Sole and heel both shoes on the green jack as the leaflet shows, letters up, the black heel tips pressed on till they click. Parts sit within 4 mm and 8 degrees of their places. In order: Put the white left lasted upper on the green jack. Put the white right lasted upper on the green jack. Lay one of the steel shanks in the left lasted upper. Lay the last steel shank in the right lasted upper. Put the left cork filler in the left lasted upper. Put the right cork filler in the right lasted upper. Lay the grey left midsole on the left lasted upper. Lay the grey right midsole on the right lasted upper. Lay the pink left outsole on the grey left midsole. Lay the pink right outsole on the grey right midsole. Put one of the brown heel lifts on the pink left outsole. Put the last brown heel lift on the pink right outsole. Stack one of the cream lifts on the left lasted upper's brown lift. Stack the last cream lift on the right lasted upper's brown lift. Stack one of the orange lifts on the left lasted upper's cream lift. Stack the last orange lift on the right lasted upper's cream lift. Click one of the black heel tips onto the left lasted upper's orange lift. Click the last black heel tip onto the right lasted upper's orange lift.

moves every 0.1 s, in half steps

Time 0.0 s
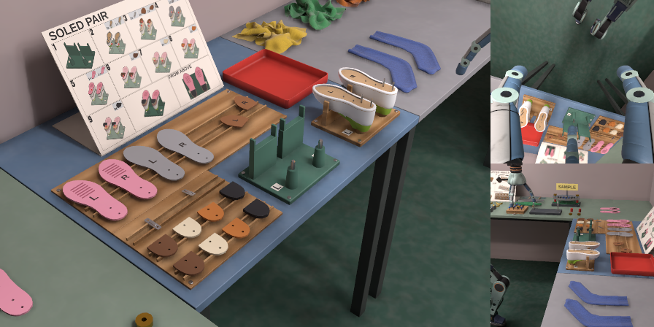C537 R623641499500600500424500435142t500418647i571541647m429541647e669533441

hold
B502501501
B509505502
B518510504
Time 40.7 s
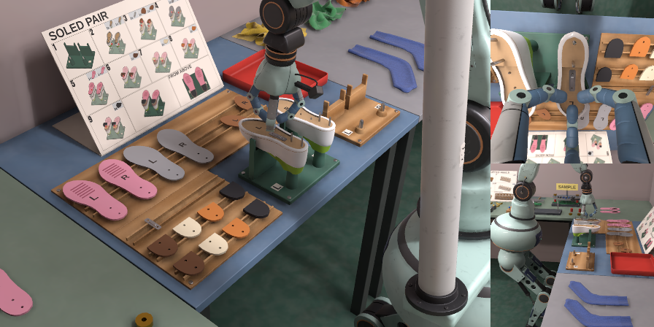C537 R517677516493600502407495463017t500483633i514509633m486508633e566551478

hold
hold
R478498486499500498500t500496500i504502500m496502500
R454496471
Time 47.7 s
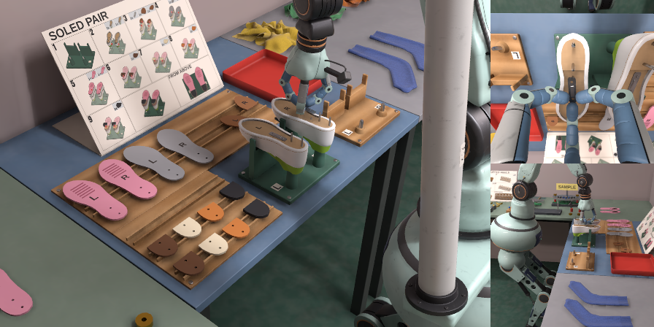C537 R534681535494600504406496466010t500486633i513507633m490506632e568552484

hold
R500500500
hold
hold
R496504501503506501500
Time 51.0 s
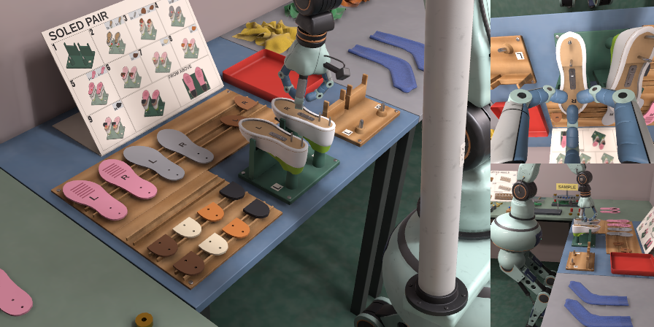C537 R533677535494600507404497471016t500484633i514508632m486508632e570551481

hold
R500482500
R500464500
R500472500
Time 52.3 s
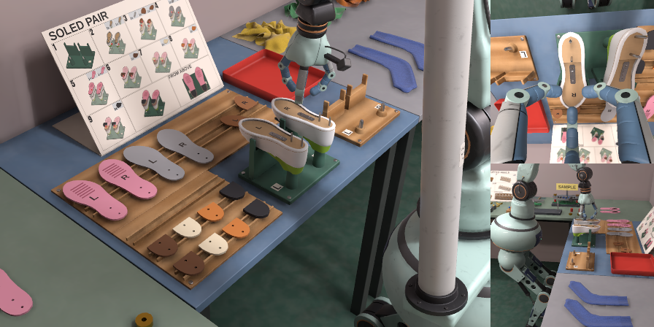C537 R533672535494600507404497471049t500467644i528516644m472516643e572549478

Rt500453503i540523504m460523504
Rt500471497i527516497m473515497
hold
hold
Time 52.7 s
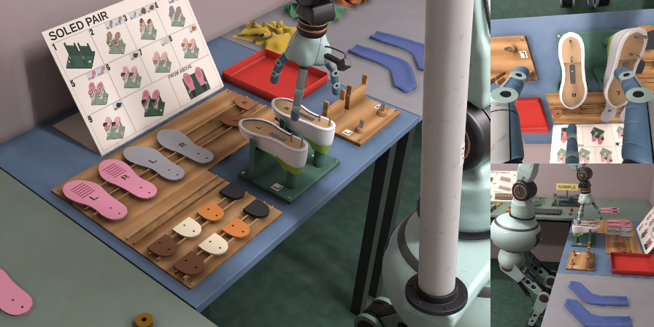C537 R533672535494600507404497471142t500419647i569540647m431540647e572549478

Ri502501499
R490496508500504500500t500512500i490494500m510494500
R476490521498512501500t500514500
R462488532498516501500i490494500m510495500
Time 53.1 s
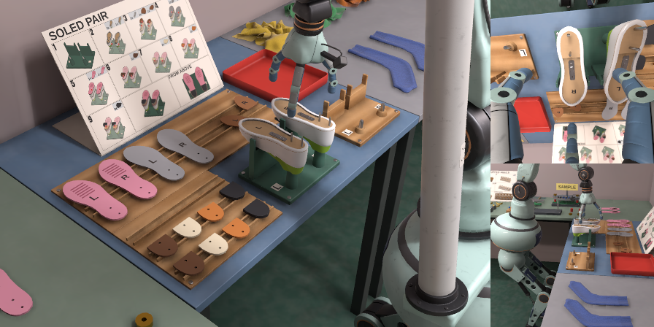C537 R531671537495600507403496475128t500428647i562536647m438536647e571550480

R458494538497518499500t500507499i491495499m509495499
R456500538497518499500t500505500i491494500m509495500
R455504541498518501500t500505500i491494500m510495500
R453508542498520501500t500505500i490494500m510494500
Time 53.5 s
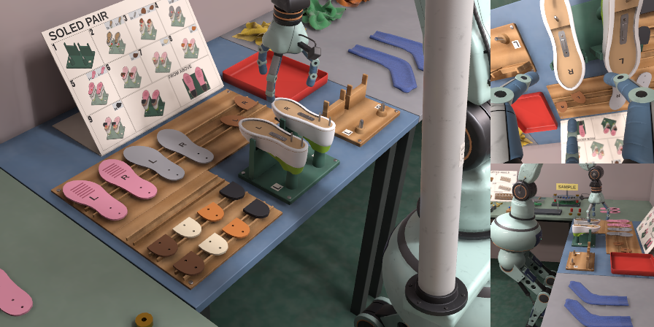C537 R521670545496600505401497489106t500436647i552530647m448530647e565554487

R452510540498520501500t500507500i490494500m510494500
R452510540498520501500t500508500i490494500m510494500
R453510542498520501500t500509500i490494500m510494500
R453510542498518501500t500508500i490494500m510494500
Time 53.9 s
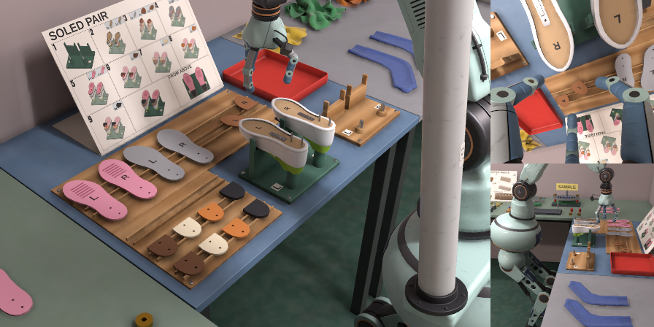C537 R511672554497600504400497504082t500445647i540523647m460523647e557561495

R452510540498518501500t500508500i489494500m510494500
R457512536498518501500t500509500i490495500m510495500
R464514531500516500500t500512500i495498500m505497500
R474524524500516500500t500512500i496498500m504498500
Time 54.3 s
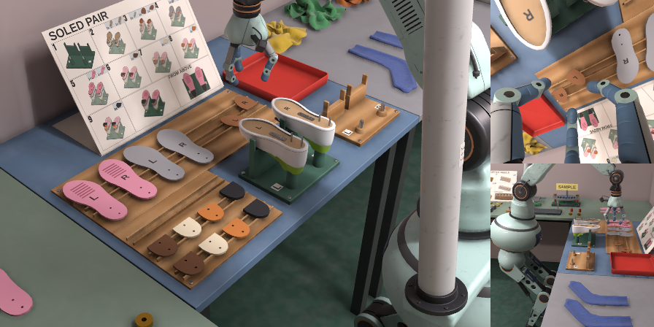C537 R502675562498600502402498517058t500457647i529517647m471517647e550569502

R482542517497518499500i499499500m501499500
R487556511497518499500t500502499i494496498m506496498
R490560508500518500500t500504500i499499500m501500500
R492560507500520500500t500503499i496498499m504498499
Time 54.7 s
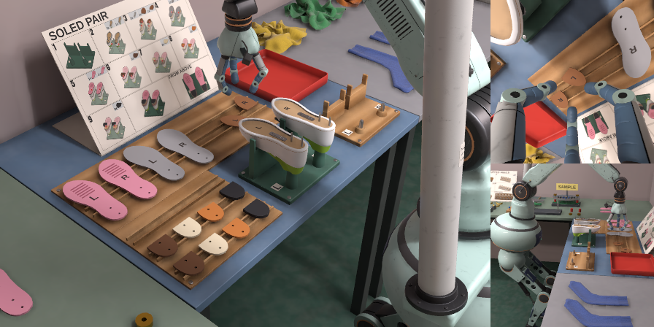C537 R498686565500600501405499530047t500464646i526515646m474515646e546576507

R491562510497520499500t500505499i496498499m504498499
R491560510497516499500t500502500i502501500m498501500
R492558507500510500500
R495542504i504502501m496502501
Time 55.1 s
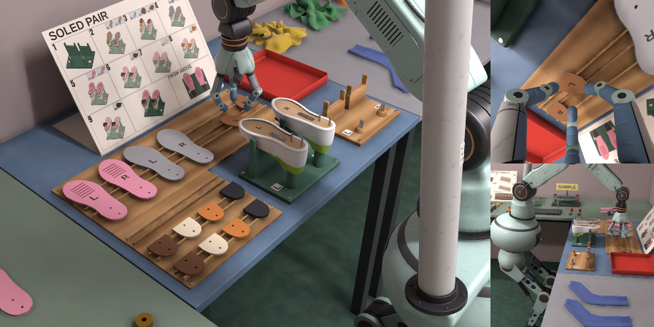C537 R497699566501600499409501542045t500468646i526515646m474515646e541585513

R498520501
hold
hold
hold
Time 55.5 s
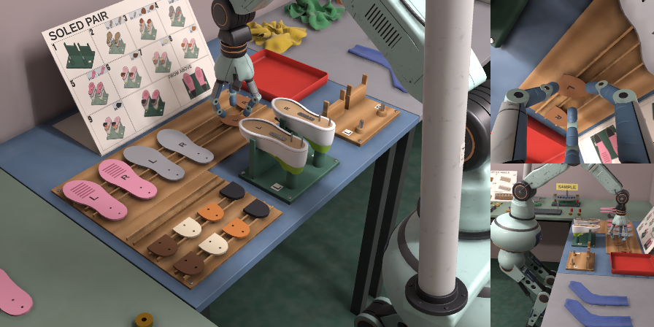C537 R496701567500600500409500542047t500468646i527516646m473516646e540586513

hold
R500514500
R501528502
R501532502
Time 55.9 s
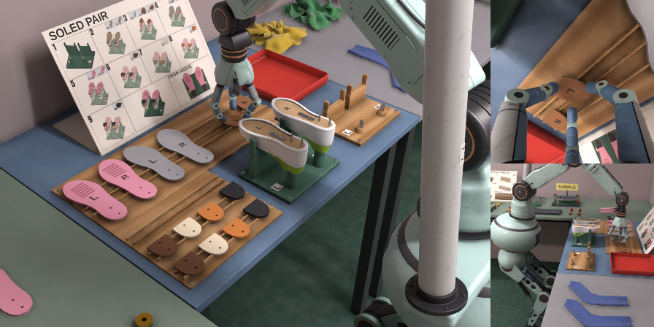C537 R496704567500600500409500542047t500468646i527516646m472516646e540588514

R500526500
hold
hold
R500500500t500505500i495497500m505497500
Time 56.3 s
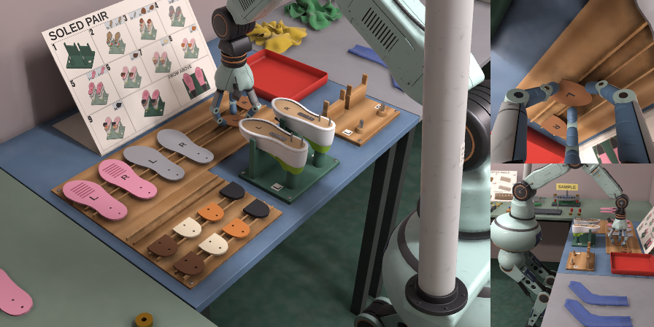C537 R496708567500600500409500542047t500468646i527516646m472516646e539590515

Rt500511500i490494500m510494500
Rt500511500i490494500m510494500
Rt500502499i497498499m503498499
Rt500504497i492496496m507496496
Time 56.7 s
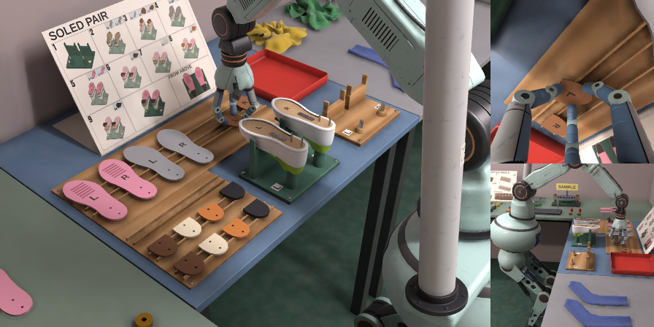C537 R496707567500600500409500542037t500475647i524513648m477513647e539589515

Rt500507497i489494495m510494495
R502500499t500508497i488494495m511494495
R501478497t500509497i487494495m512494495
R502450493
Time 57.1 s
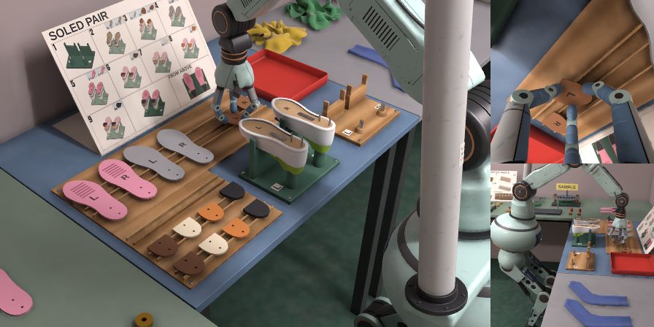C537 R496704566500600500409500542037t500474646i524513647m477513647e540588514

R506426481500504500500
R509414465500510500500
R513412447500514500500
R519422432500514500500
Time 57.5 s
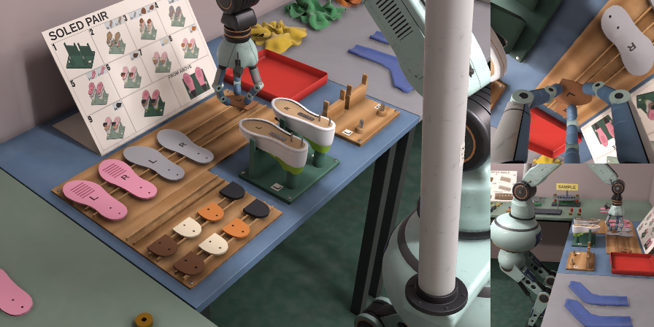C537 R499686557500600501413499548037t500474646i524513647m477513647e545575506

R523432420499516498500
R524444411497516499500
R525458407497514499500
R526470404497514499500
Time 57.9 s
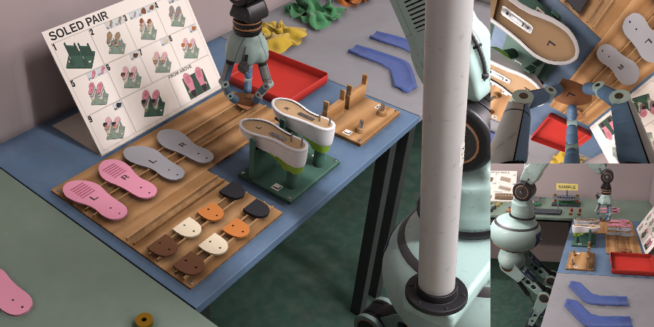C537 R504675538500600501418499558037t500474646i524513647m477513647e554561492

R526488404497514499500
R525504413498514501500
R518514437
R511520464499504498500
